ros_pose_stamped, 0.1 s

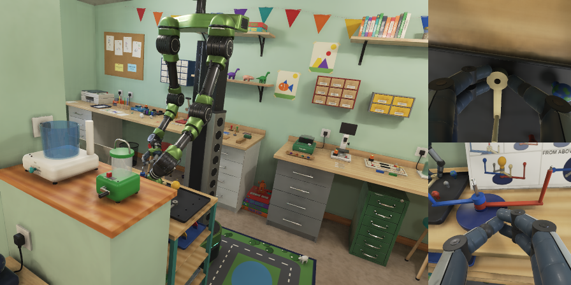R 335 -59 828, 86 34 -37, 37 -93 0, 0, tips 0 -3 144, 12 5 146, -12 5 146. L 522 285 782, -1 4 -100, 28 -96 -4, 20, tips 0 18 144, 12 -19 146, -12 -19 146. Base. Camera 1191 1171 1443, -74 -61 -29, -66 75 11
right_pose: {position: {x: 0.3347, y: -0.0592, z: 0.8283}, orientation: {x: -0.814, y: -0.156, z: -0.550, w: 0.105}}
right_gripper: {position: 0.0000}
right_thumb: {thumb_x: 0.0000, thumb_y: -0.0034, thumb_z: 0.1442}
right_index: {index_x: 0.0115, index_y: 0.0048, index_z: 0.1458}
right_middle: {middle_x: -0.0115, middle_y: 0.0048, middle_z: 0.1458}
left_pose: {position: {x: 0.5221, y: 0.2845, z: 0.7818}, orientation: {x: -0.990, y: -0.143, z: 0.003, w: 0.019}}
left_gripper: {position: 0.0197}
left_thumb: {thumb_x: 0.0000, thumb_y: 0.0179, thumb_z: 0.1440}
left_index: {index_x: 0.0115, index_y: -0.0185, index_z: 0.1459}
left_middle: {middle_x: -0.0115, middle_y: -0.0193, middle_z: 0.1458}
base: {forward: 0.0000, left: 0.0000, turn_left: 0.000}

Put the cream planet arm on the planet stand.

right_pose: {position: {x: 0.3344, y: -0.0592, z: 0.8283}, orientation: {x: -0.814, y: -0.156, z: -0.550, w: 0.105}}
right_gripper: {position: 0.0005}
right_thumb: {thumb_x: 0.0000, thumb_y: -0.0027, thumb_z: 0.1440}
right_index: {index_x: 0.0115, index_y: 0.0039, index_z: 0.1460}
right_middle: {middle_x: -0.0115, middle_y: 0.0039, middle_z: 0.1460}
left_pose: {position: {x: 0.5207, y: 0.2807, z: 0.8099}, orientation: {x: -0.994, y: -0.106, z: 0.003, w: 0.019}}
left_gripper: {position: 0.0046}
left_thumb: {thumb_x: 0.0000, thumb_y: 0.0104, thumb_z: 0.1418}
left_index: {index_x: 0.0115, index_y: -0.0120, index_z: 0.1438}
left_middle: {middle_x: -0.0115, middle_y: -0.0113, middle_z: 0.1438}
base: {forward: 0.0001, left: -0.0001, turn_left: 0.000}
